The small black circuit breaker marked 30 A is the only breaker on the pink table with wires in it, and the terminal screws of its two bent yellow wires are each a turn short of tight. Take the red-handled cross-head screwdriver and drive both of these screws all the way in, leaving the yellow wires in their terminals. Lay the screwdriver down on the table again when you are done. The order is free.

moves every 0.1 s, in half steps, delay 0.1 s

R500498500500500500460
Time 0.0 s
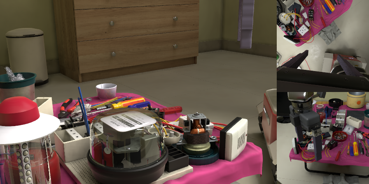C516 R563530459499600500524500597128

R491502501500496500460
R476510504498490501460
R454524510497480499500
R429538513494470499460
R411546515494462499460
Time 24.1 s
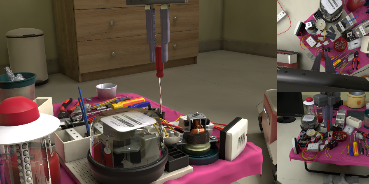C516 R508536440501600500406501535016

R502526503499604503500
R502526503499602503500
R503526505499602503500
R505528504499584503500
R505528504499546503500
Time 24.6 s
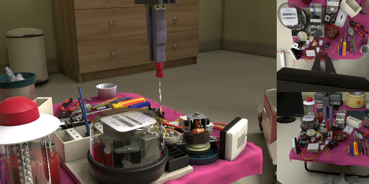C516 R507536441501600500470500595016

R507528503499516503500
hold
hold
R508528504499542503500
R507528507499582503500
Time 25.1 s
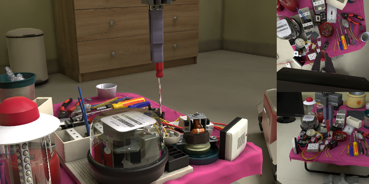C516 R507536441501600501490500599016

R507528507499602503500
R507528507499600503500
R509528506499572503500
R508528504498534501500
hold
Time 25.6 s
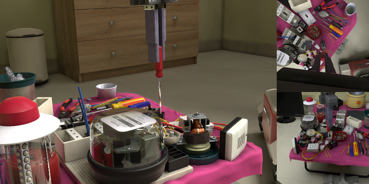C516 R507536442500600501558499581016

hold
R514528500502502506500
R519528496505506511500
R523528494506524515500
R523528494505544514500
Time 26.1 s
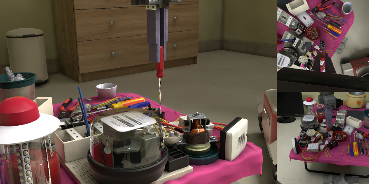C516 R508536441497600503562500578016

R520530498501556512500
R516528499497554509500
R513528501495536506500
hold
R507528503
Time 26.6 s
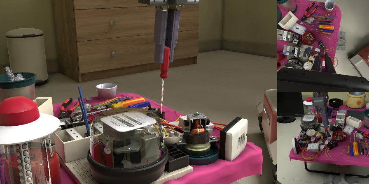C516 R511536440490599509587505550016

hold
R505528504497506502500
R505528504495522503500
R508528504495538503500
R505528504495530503500
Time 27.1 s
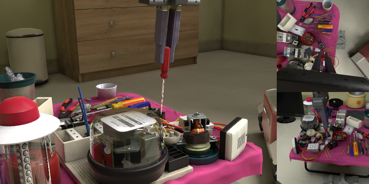C516 R511536440490599508590506544016

R505528504497514502500
hold
hold
R504528502501464497500
R503526501504424495500
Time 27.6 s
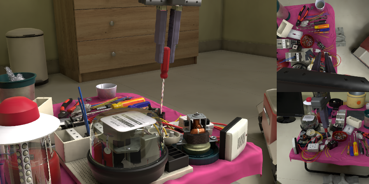C516 R511536440490599509595507532016

R503524501507404493500
R503520501507400493500
R504510499505414494500
R507494500503452498500
R509482499502470496500
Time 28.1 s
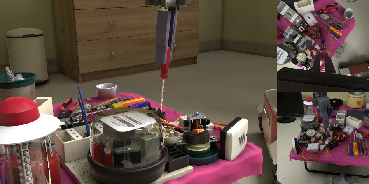C516 R511536439489599507547499588016

R502478499504450495500
R498484501506424491500
R498490501506410491500
R498492501506408491500
R498496501507406493500
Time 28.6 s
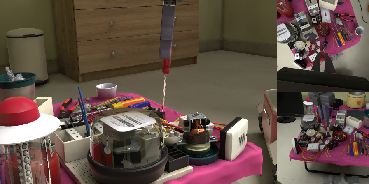C516 R512533439491599506496494600016

R498496501507406493500
R501498502504404492500
R501496502504404492500
R502498503504406492500
R501496504503406493500
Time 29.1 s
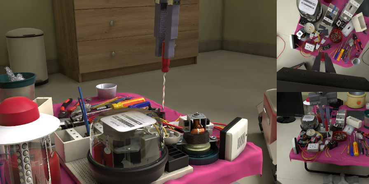C516 R512533440493600504422492562016

R502498506503406493500
R502496506501406494500
R502498506502404496500
R502496506502404496500
R502496506501404494500
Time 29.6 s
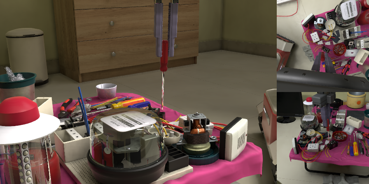C516 R512533441496600502402496483016

R500496507501406494500
R500498510501406494500
R500498510499406496500
R500496510498404497500
R498496508498404497500
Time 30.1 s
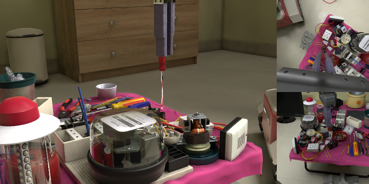C516 R512533443499600501448500415016

R497496509499406498500
R498502508499430498500
R499506503499464498500
R500508500
R500502500
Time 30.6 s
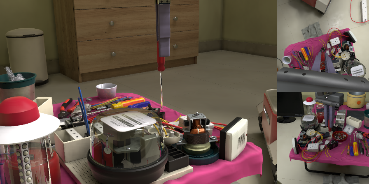C516 R511533445500600500511500401016

hold
hold
R500498500
R502506499
R503514501
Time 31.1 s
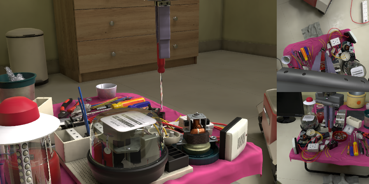C516 R511534445500600500512500401016

R503512501501500502500
hold
hold
R500502500
R500502500500506500500
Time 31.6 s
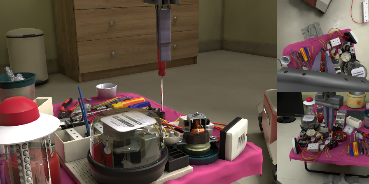C516 R512536445500600500512500401016

R501504497501538502500
R501504497501574502500
R501504494501594502500
R499506496499598503500
R499506496501600502500
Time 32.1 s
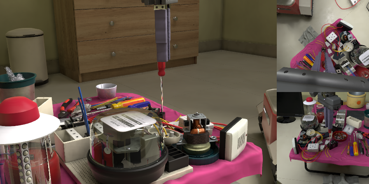C516 R511536444500600500461500408016

R498504497500602500500
R496504498500604500500
R496506498501604502500
R496506498501602502500
R497504499501602502500
